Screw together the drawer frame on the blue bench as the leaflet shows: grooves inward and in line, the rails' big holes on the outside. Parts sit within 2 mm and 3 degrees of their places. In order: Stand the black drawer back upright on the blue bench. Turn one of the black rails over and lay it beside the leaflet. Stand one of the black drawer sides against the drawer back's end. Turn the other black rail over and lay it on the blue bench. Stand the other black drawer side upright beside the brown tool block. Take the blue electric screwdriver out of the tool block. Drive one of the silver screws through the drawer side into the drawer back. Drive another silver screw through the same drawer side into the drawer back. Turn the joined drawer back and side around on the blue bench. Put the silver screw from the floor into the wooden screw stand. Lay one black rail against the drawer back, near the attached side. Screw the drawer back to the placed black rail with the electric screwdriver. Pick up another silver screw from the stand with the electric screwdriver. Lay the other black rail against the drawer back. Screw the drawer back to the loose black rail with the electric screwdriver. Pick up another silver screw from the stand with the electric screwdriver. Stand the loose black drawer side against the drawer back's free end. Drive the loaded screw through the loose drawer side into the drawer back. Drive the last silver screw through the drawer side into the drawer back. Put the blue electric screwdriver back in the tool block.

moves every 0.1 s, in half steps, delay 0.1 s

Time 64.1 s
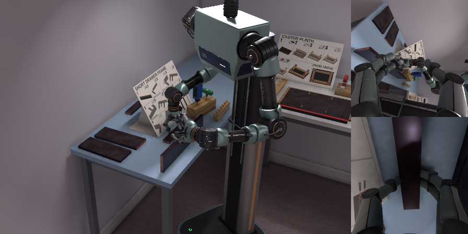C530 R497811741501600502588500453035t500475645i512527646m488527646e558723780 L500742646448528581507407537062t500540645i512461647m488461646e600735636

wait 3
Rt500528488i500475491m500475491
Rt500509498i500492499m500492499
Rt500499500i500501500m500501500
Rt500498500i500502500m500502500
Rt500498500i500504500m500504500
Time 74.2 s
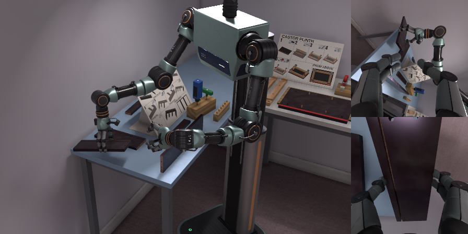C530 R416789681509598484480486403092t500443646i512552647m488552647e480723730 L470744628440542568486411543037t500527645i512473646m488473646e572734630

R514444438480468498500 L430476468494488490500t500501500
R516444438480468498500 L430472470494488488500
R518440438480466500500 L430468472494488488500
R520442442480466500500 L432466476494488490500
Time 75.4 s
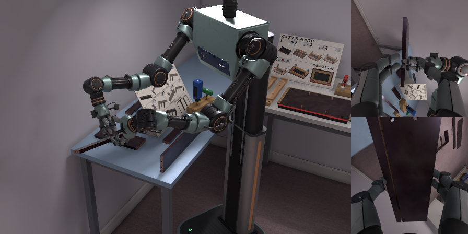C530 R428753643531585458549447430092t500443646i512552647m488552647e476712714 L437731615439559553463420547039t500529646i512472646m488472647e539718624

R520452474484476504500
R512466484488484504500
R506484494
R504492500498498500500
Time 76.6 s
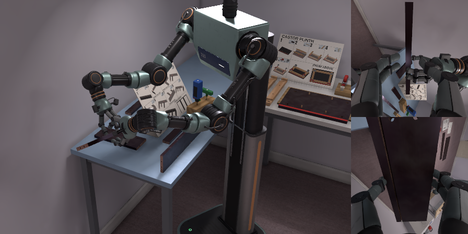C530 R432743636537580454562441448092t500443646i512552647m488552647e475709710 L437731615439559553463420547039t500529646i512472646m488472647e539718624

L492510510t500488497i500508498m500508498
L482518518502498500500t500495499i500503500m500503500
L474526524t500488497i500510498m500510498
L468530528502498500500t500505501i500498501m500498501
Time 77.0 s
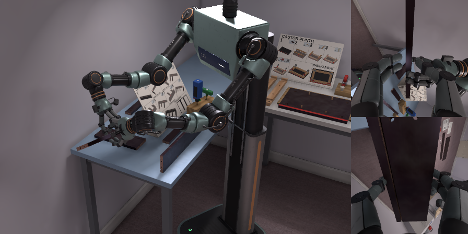C530 R432743636537580454562441448092t500443646i512552647m488552647e475709710 L434734617438558553463419546027t500521644i512477646m488477646e538718626

L470530526
L478522520500498498500t500508502
L488514514500498498500
L496504508
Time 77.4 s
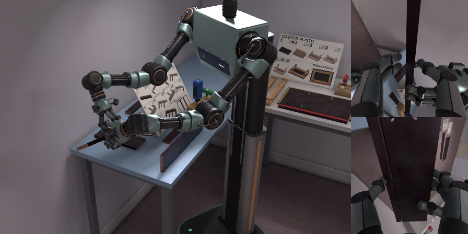C530 R432743637537580454562441448092t500443646i512552647m488552647e475709710 L428740622438558553462419545033t500525645i512476646m488476646e534716629

hold
hold
Lt500496500i500504500m500504500
Lt500495500i500505500m500505500
Lm500505500
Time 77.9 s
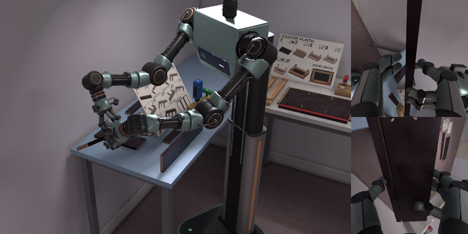C530 R432743637537580454562441448092t500443646i512552647m488552647e475709710 L428740622438558553461419544033t500525645i512476646m488476647e534716630

Lt500495500i500505500m500505500
Lt500495500i500505500m500505500
Lt500495500i500505500m500505500
Lt500495500i500505500m500505500
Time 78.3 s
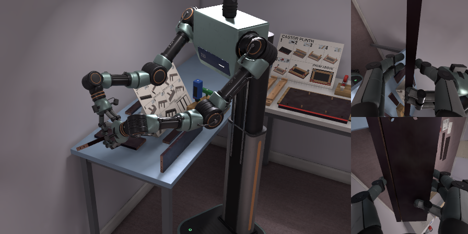C530 R432743637537580454562441448092t500443646i512552647m488552647e475709710 L427740622438558553461419544020t500519645i512482647m488482647e534716630

Lt500495500i500505500m500505500
Lt500495500i500505500m500505500
Lt500499500i500501500m500501500
Lt500485493i500512495m500512495
Lt500471482i500523488m500523488
Lt500462473i500530482m500530482
Lt500464474i500529483m500529483
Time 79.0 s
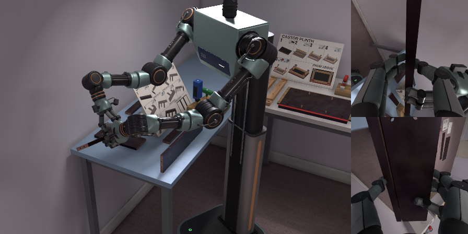C530 R432743636537580454562441448092t500443646i512552647m488552647e475709710 L427740622438558553461419544009t500513645i512487646m488488646e534716630

Lt500464475i500530483m500530483
Li500530484
hold
Rt500537497i500470498m500470498
Rt500513501i500490501m500490501
Rt500499500i500501500m500501500
Rt500498500i500502500m500502500
Rt500497500i500503500m500503500
Rt500497500i500504500m500504500
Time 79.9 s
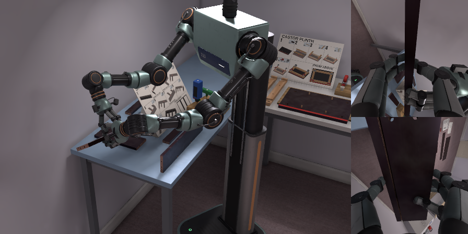C530 R432743636537580454562441448097t500440645i512555647m488555647e475709710 L427740622438559552461419545008t500513644i512488646m488488646e534716630

Rt500490499i500511500m500511500
Rt500490500i500512500m500511500
Rt500493500i500509500
Rt500499500
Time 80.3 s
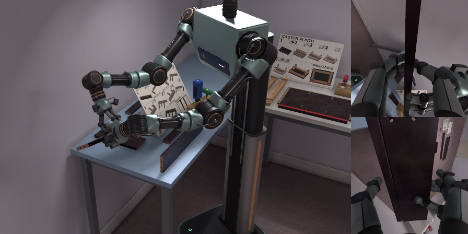C530 R432743637537580453562441448118t500431645i512566647m488565647e475709710 L427741622438559552461419545008t500512644i512488646m488487646e534716630

hold
R504498502t500501500
R504496504
R498488508
R492474516
R482456528 L504496500
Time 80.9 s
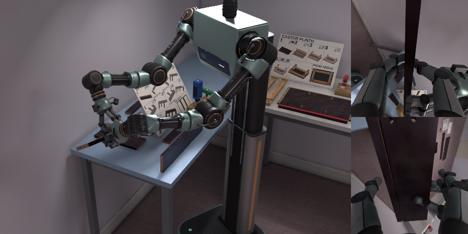C530 R432742637537580453562441448119t500431645i512568647m488567647e475709710 L427740622438559552461419545008t500512644i512488646m488487646e534716630

R474446538500502502500 L508500498
R468460548502506508500 L520512488494500498500
R464484556504510516500 L536528476488502494500
R462518566506516524500 L556544460482504492500
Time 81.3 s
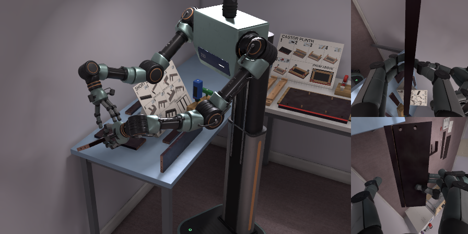C530 R426734644534581453562443446119t500431645i512568647m488567647e471708714 L429742621438560552461420546008t500512644i512488646m488488646e535717629

R460544572508520532500 L570552450478506490500
R462554582510522540500 L580558446476506486500
R466548586512520542500 L580554446476508486500t500465476i500530483
R470542594514520544500 L586554446474508484500
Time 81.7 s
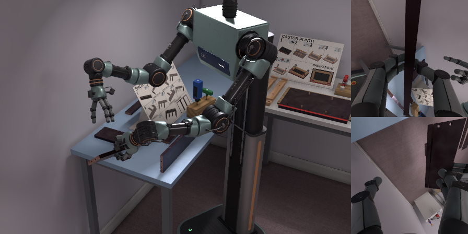C530 R417741658509589455565460435119t500431645i512568647m488567647e475717724 L442753611445571544457431558008t500512644i512488646m488488646e542721627

R474530590512518542500 L588550448474508484500
R484516570510512532500 L590548450476510482500
R492508548508508522500 L594544450476510480500
R498502522504504512500 L592538452478510480500
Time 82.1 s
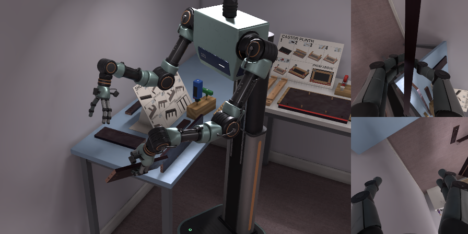C530 R411748677479590463564484425119t500431645i512568647m488567647e485727737 L460765600457584533454448572008t500512644i512488646m488487646e552726624

R500500508 L598538450478510480500
L598532452478512478500
L600526456478512476500
L602520458478512476500
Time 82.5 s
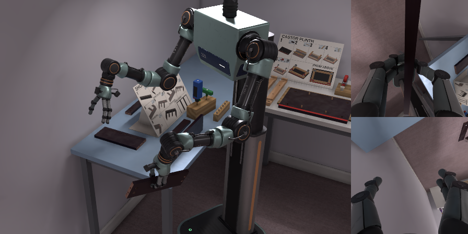C530 R410748679473590465564489424119t500431645i512568647m488567647e487729739 L480773589472594521454468583008t500513644i512488646m488488646e562729621

L604516460478512476500
L602512462480514476500
L596508464482512476500
L574502474486510480500
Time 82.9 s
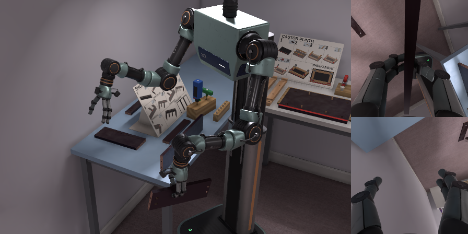C530 R410748679474590465564489424119t500431645i512568647m488567647e486729739 L501777580489599508458489590008t500513644i512488646m488488646e574731619

L550498484490506486500
L522498494
L508498498
L502496502
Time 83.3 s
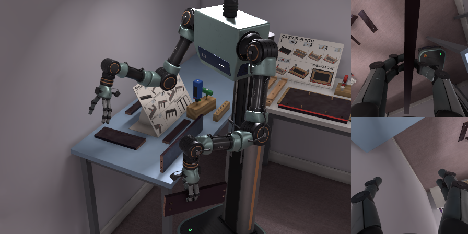C530 R410748679474590465564489424119t500431645i512568647m488567647e486729739 L513778576499600500462499593008t500513644i512488646m488488646e580731618

hold
hold
B500500495
B499499485
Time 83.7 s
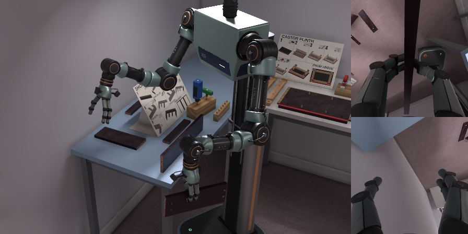C530 R410748679474590465564489424119t500431645i512568647m488567647e486729739 L513778576499600501462499593008t500513644i512488646m488488646e580731618

B499498473
B498497462
B498496452
B497495443
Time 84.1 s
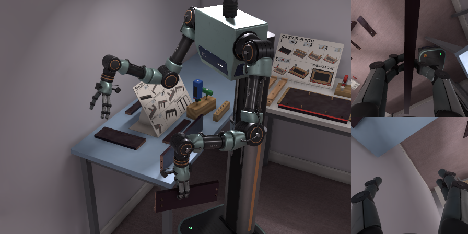C530 R408748693471590468557489419119t500431645i512568647m488567647e489729745 L502779582499600501470499595008t500513644i512488646m488488646e574731618

B497495435
B496495430
B496494424
B496494420
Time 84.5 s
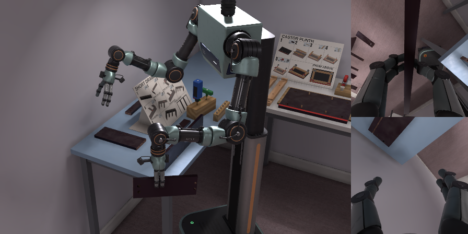C530 R408748727465590474540489409119t500431645i512568647m488567647e497729761 L479778600500600501489499599008t500513644i512488646m488488646e557731621

Lt500466477m500531482 B496494419
B496494417
B496493417
B496494421
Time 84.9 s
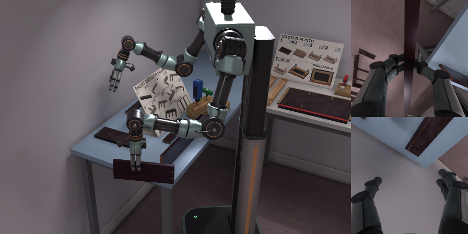C530 R415748762460590481521489403119t500431645i512568647m488567647e511729779 L458778623500600501510499600008t500513644i512488646m488488646e537731629

B496494424
B496495432
B497495438
B498496447
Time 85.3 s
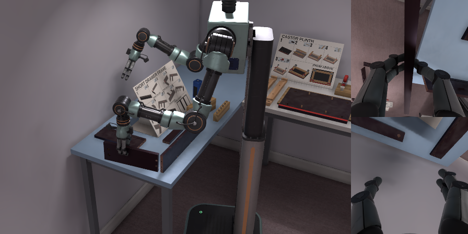C530 R433748801457590491497489401119t500431645i512568647m488567647e528729793 L441778655500600501533499594008t500513644i512488646m488488646e521731641

B498497454
B498498466
B499498476
B500499488
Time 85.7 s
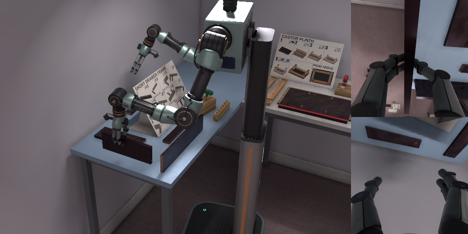C530 R445748818456590497485489402119t500431645i512568647m488567647e539729800 L435778673500600501544499590008t500513644i512488646m488488646e512731650

hold
hold
hold
hold
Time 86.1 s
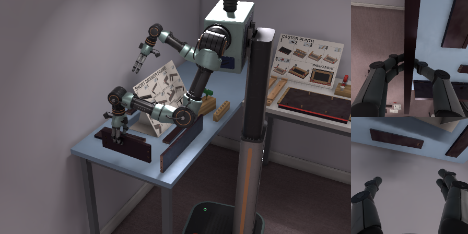C530 R446748820456590497484489402119t500431645i512568647m488567647e541729800 L435778674500600501546499589008t500513644i512488646m488488646e510731651

hold
R504496502 L504500502
R504482500 L502512506
R502464500 L504526508500502500500
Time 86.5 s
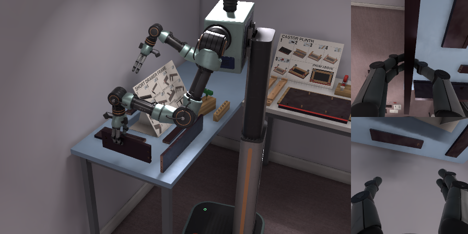C530 R446748820456590497484489402119t500431645i512568647m488567647e541729800 L435779674500600501546499589008t500513644i512488646m488488646e511731651

R502438500 L508540510498504500500
R502422500 L516548508498504500500
R502428500 L528544502
R504452500 L538532492
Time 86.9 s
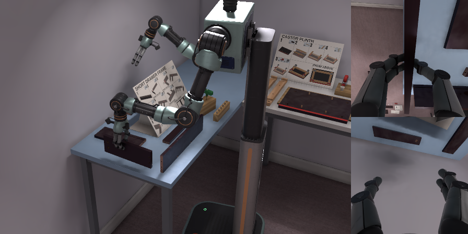C530 R446735820456590497484489402119t500431645i512568647m488567647e537726802 L436788676500600500548500588008t500513644i512488646m488488646e513733654

R504472500 L542522486
L542516484
L532510486
L522504490
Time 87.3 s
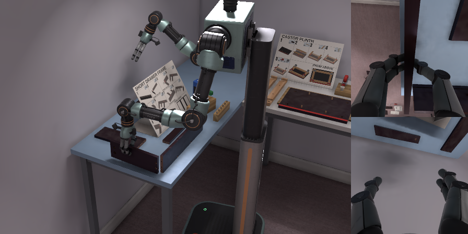C530 R446730820456590497484489402119t500431645i512568647m488567647e534724803 L445793674500600500548500588008t500513644i512488646m488488646e520734651

L510500496
hold
hold
hold
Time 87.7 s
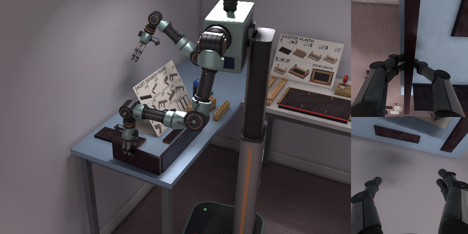C530 R446731820456590497484489402119t500431645i512568647m488567647e534724803 L446794673500600500548500588008t500513644i512488646m488488646e523734649

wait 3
L504496500
hold
hold
L502494500
hold
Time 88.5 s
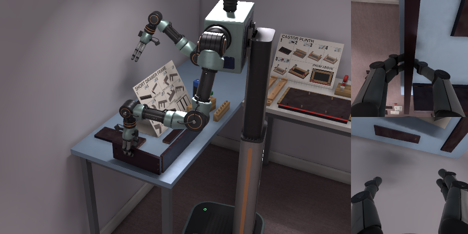C530 R446731820456590497484489402119t500431645i512568647m488567647e534724803 L446794673500600500548500588008t500513644i512488646m488488646e523734649

L502496502
L504498502498500500500
L506500504496502500500
L508504508494502498500
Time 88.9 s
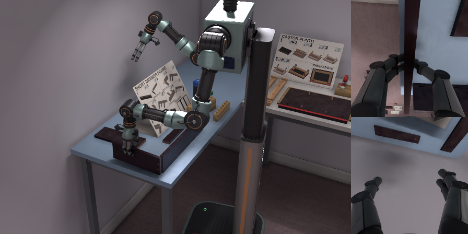C530 R446731820456590497484489402119t500431645i512568647m488567647e534724803 L447794673500600499548501588008t500513644i512488646m488488646e523734650

L508506512494500496500
L508506512494500498500
L508504510
L506502508498500500500
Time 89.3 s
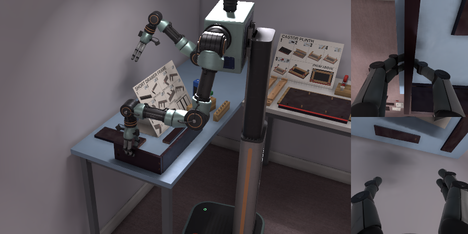C530 R446731820456590497484489402119t500431645i512568647m488567647e534724803 L448796675501600496548503587008t500513644i512488646m488488646e523735654

L504500502
hold
hold
L502496500t500466478i500531482m500531481
hold
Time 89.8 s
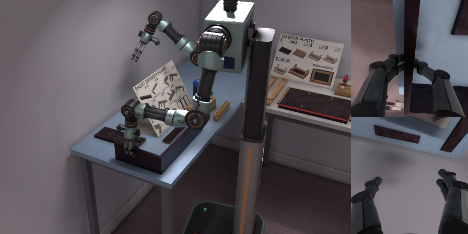C530 R446731820456590497484489402119t500431645i512568647m488567647e534724803 L448797676501600495548504587008t500513644i512488646m488488646e524736656

hold
hold
L502496502
hold
hold
hold
L502496502
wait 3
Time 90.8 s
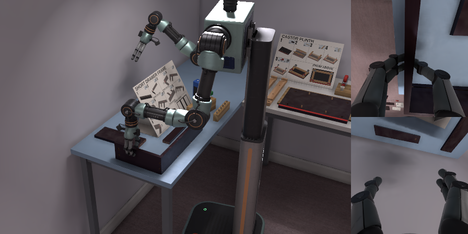C530 R446731820456590497484489402119t500431645i512568647m488567647e534724803 L448796676501600495548504587009t500513645i512487646m488487646e524736656

Lt500481491i500517493m500517492
Lt500499500i500501500m500501500
Lt500501500i500499500m500499500
Lt500502500i500497500m500497500
Lt500503499i500497499m500497499
Lt500508500i500492500m500492500
Lt500511500i500489500m500489500
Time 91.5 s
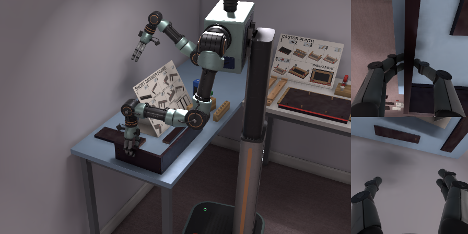C530 R446731820456590497484489402119t500431645i512568647m488567647e534724803 L448796676501600495548504587016t500517645i512484646m488484646e524736656

Li500491500m500491500
Li500495500m500495500
hold
L502492500
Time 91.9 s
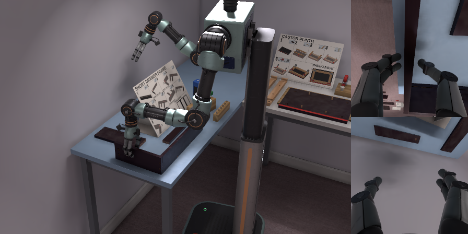C530 R446731820456590497484489402119t500431645i512568647m488567647e534724803 L448796676501600495548504587035t500527645i512475646m488475646e524736656

L504482500
L502464498
L502444500
L492428508502502504500t500509500i500491500m500491500
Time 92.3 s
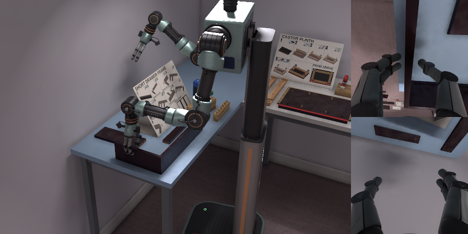C530 R446731820456590497484489402119t500431645i512568647m488567647e534724803 L448791676501600495548504588035t500527645i512475646m488474646e524736656

L482422518506502510500t500512500i500487500m500487500
L470422530508502516500m500489500
L458428542512504524500
L450426552516506530500
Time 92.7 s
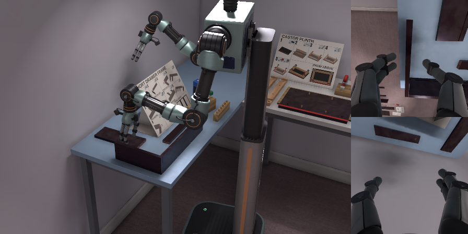C530 R446731820456590497484489402119t500431645i512568647m488567647e534724803 L443776681493600499549504587057t500538645i512463646m488464646e522735655

L450424554516506532500
L452418554516504532500
L456416548516504530500
L458412546516504532500
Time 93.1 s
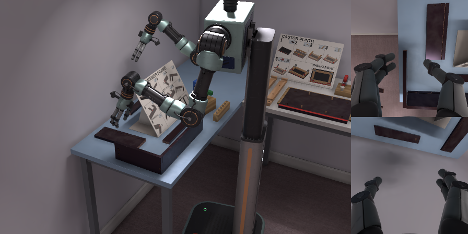C530 R446731820456590497484489402119t500431645i512568647m488567647e534724803 L432760692471595511551506586059t500539645i512462646m488463646e519735660

L462410544518504532500
L468408542516504532500
L472404538516504532500
L476400536516504532500
